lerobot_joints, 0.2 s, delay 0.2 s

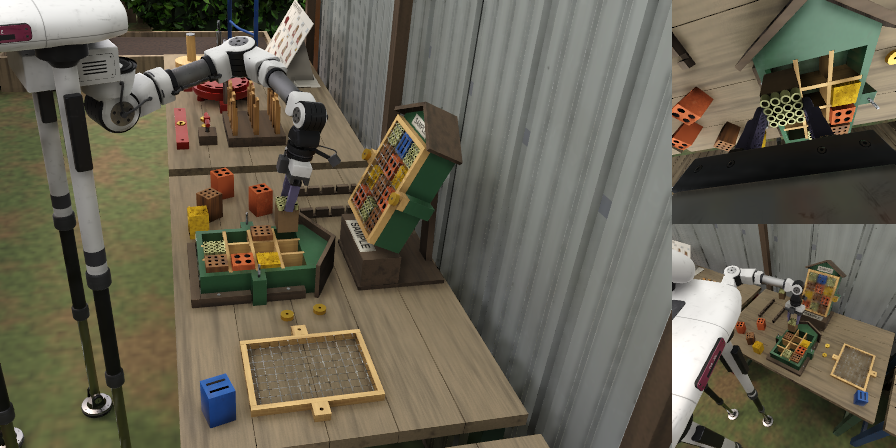R joints -8 103 94 105 67 87 -75, 545 -329 924, -19 8 -98, -34 -94 -1, 50. Torso joints 618. Base. Camera -198 -1605 1730, 49 71 -51, 84 -54 6
{"j1.pos": -7.9, "j2.pos": 103.1, "j3.pos": 93.5, "j4.pos": 105.3, "j5.pos": 66.8, "j6.pos": 86.6, "j7.pos": -75.5, "grip.pos": 45, "t1.pos": 618.0, "forward.pos": 0.0, "left.pos": 0.0, "turn_left.pos": 0.0}

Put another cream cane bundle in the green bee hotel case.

{"j1.pos": -4.8, "j2.pos": 101.8, "j3.pos": 96.3, "j4.pos": 102.1, "j5.pos": 66.7, "j6.pos": 88.0, "j7.pos": -75.1, "grip.pos": 40, "t1.pos": 618.0, "forward.pos": 0.0, "left.pos": 0.0, "turn_left.pos": 0.0}
